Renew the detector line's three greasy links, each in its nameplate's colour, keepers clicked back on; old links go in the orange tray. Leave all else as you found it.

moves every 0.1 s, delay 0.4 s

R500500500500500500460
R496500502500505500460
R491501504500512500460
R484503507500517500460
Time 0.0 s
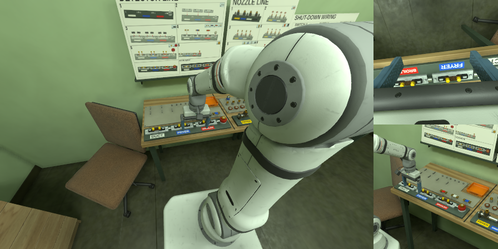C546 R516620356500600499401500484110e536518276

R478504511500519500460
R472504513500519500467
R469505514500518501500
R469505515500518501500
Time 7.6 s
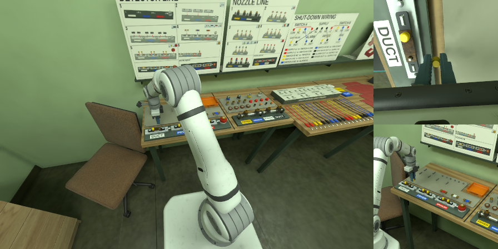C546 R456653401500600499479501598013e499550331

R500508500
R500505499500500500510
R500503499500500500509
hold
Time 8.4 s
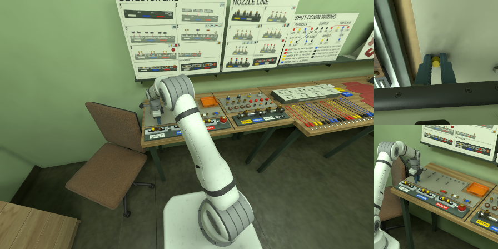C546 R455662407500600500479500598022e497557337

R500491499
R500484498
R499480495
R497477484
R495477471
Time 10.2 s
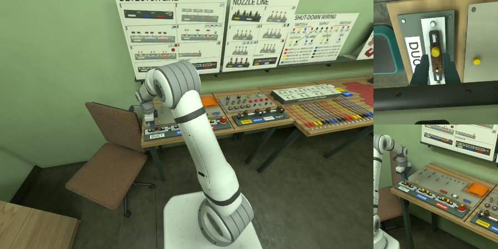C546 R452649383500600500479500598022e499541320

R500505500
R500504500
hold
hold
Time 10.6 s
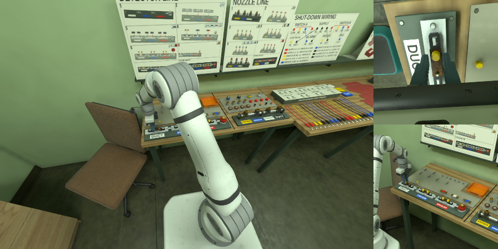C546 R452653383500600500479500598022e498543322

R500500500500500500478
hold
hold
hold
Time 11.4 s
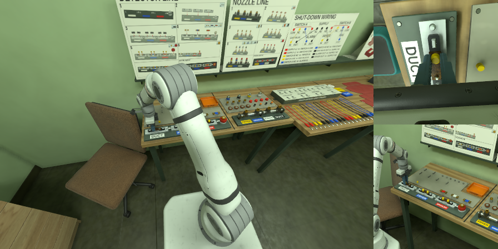C546 R451655384500600500479500598013e498543322

R500499499498500507500
R500499499497500514500
R500499500497500518500
R500500501497500517500
R501499501498500511500
R500499500499500503500
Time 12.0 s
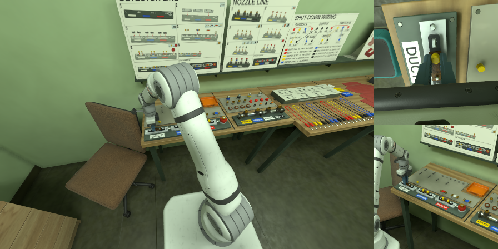C546 R451655383491600497479501598013e500542323

R499498499501500493500
R500496499503500486500
R500494500504500483500
R500494500503500484500
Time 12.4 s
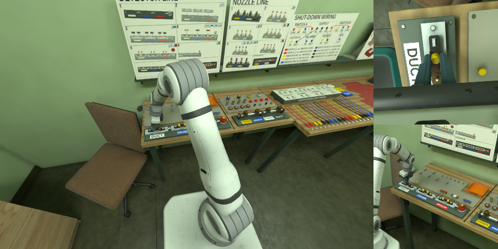C546 R451654384475597494479500598013e505541323

R500497500502500489500
R500499500
hold
hold
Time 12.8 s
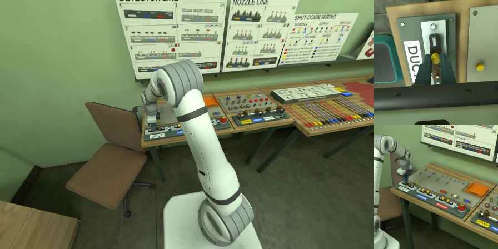C546 R451652383496600499479500598013e499542321

R499496503
R499494507
R497495517
R495500527
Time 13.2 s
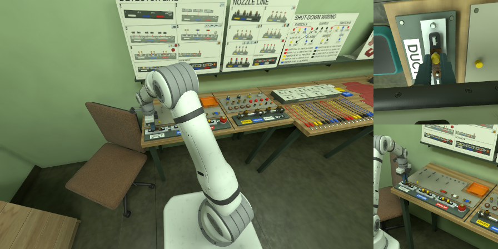C546 R451652383500600500479500598013e498542321

R492507538
R491514543
R493519534
R496520520
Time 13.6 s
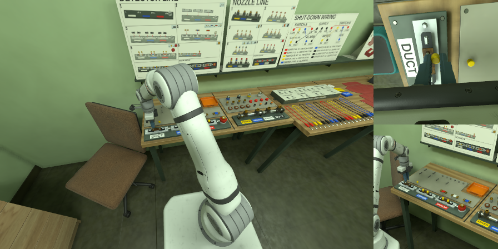C546 R450650390500600499479501598013e497545325

R498516508
R499512502
R500509500
R500505499500500500510
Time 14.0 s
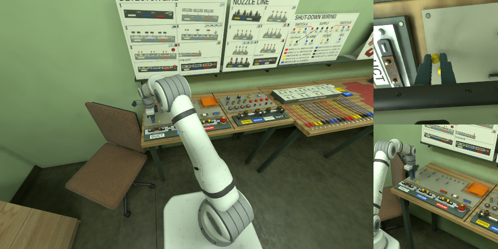C546 R447658404500600499479501598013e493557335

R500502500500500500509
hold
hold
hold
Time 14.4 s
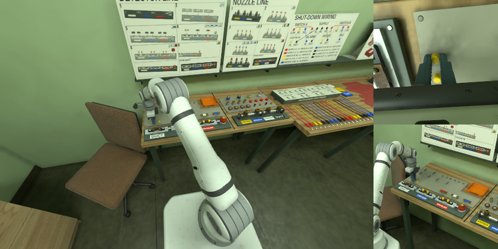C546 R447662405500600500479500598013e493559336

hold
R500496500
R501492499500500500507
R501485498
R502480496
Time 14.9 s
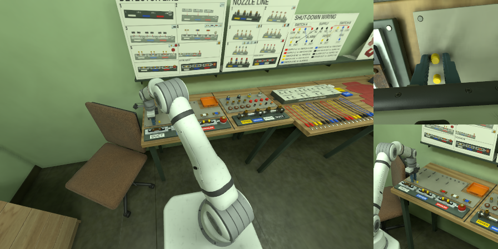C546 R447662405500600500479500598022e493559336

R505477487
R510477475
R515482465
R517490461
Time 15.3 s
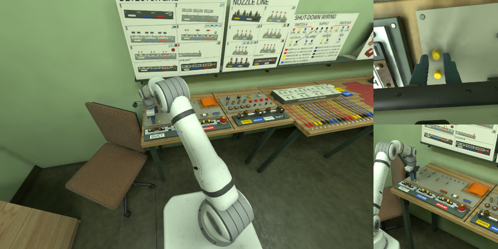C546 R447656404500600500479500598029e494556335

R514497466
R510501475
R506502487
hold
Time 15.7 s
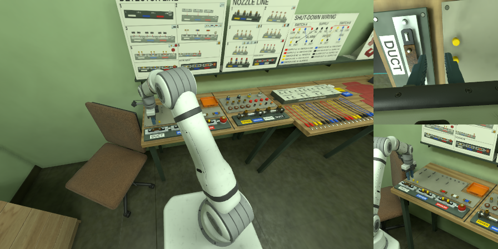C546 R453649391500600500479500598029e499544325

hold
hold
R500507500
R499514500
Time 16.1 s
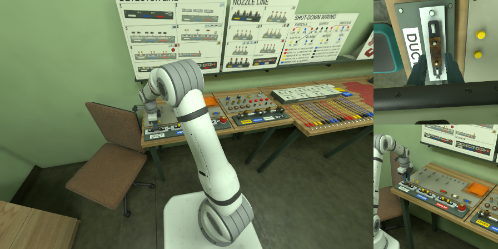C546 R456649384500600500479500598029e501540320

R499515500
R500511500500501500500
R500507500
R500504500
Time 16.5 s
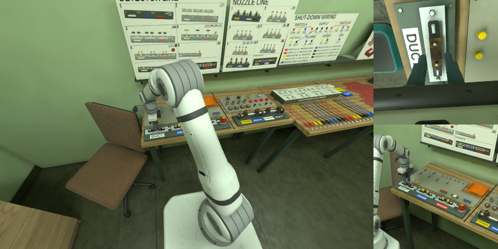C546 R456652384500600500479501598029e500541322

R500502500
hold
hold
R500500500500500500471
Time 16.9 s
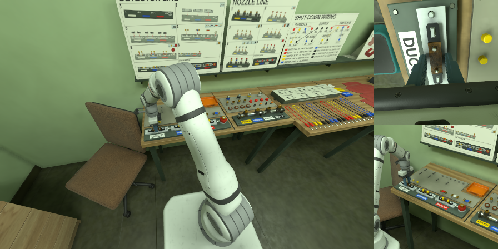C546 R456656384500600499480501598029e499543323

hold
hold
R500499500
hold
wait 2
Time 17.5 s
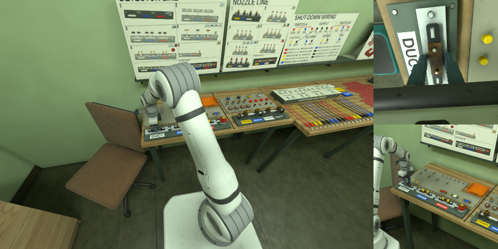C546 R456656384500600499480501598025e499543323

hold
R500495500
R501489501
R506483505502500500500
R514482512503500501500
R527487523503500501500
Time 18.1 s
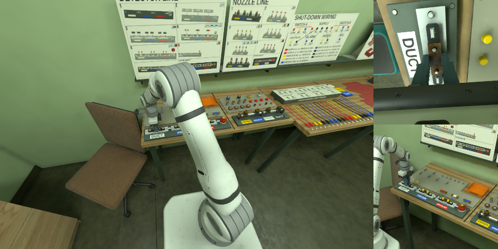C546 R456656384500600499480501598019e500543323

R538493533
R543498537502500500500
R544500537503500500500
R544499538504499500500
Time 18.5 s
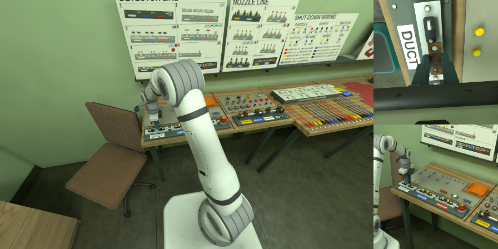C546 R460649388499600502480498598019e504540322

R545499538504499500500
R544500538503500500500
R544500538503500500500
R544500538503500500500
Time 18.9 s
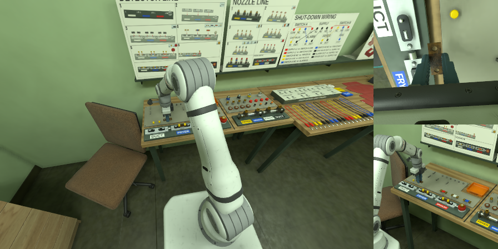C546 R478648404498600506480494598019e512542329

R544500537503500500500
R544499537503499501500
R544499538504499501500
R544500538504500500500
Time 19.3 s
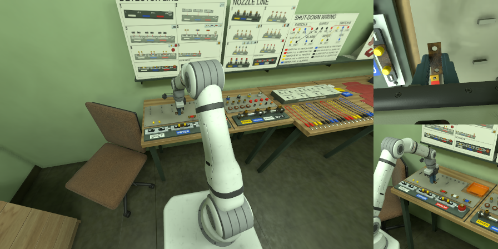C546 R496648420498600510479490597019e520546337

R544500537503500500500
R544500538503500500500
R544499538503500500500
R543499537503499500500
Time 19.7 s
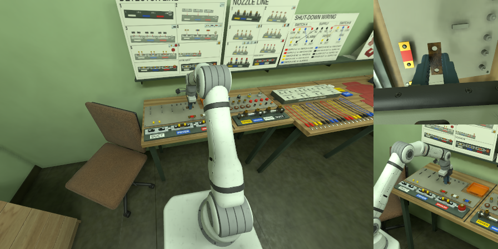C546 R515648437496599514479486597019e529553345

R542501536504499501500
R535505530504500501500
R524508521503500500500
R512506511
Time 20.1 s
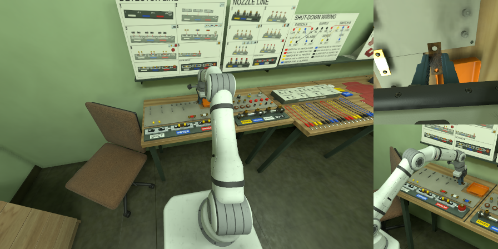C546 R533648453496598518478482596019e538566354

hold
hold
hold
hold
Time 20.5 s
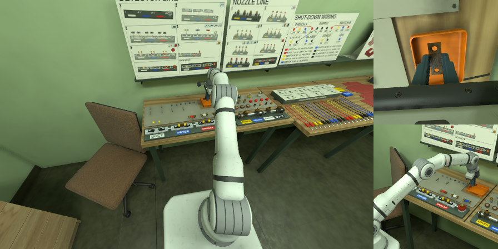C546 R546651464495598521478478595019e544578360

R499509499
R499518499500501500500
R500521499
R500517499500501500500
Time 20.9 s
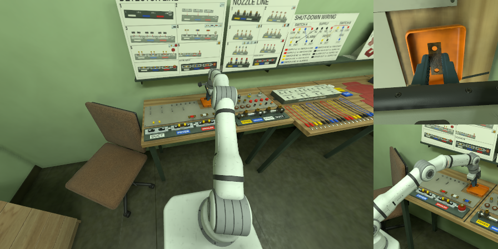C546 R547651465495597522478478595019e544578360

R500512499500501500500
R500509500500502500500
R500506500
R500504500500501500510
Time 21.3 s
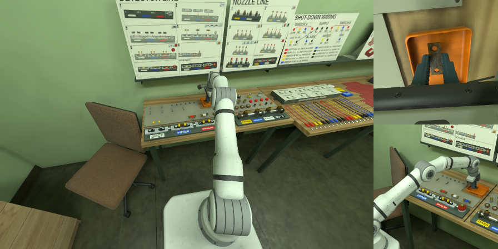C546 R547658464495598522479478595019e544579361

R500501499500501500506
R500500500
hold
hold
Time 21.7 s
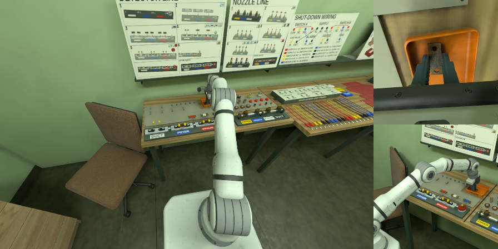C546 R547661464496598522481478596019e544581362

hold
R500495500
R500490499500500500506
R500482497498499500500
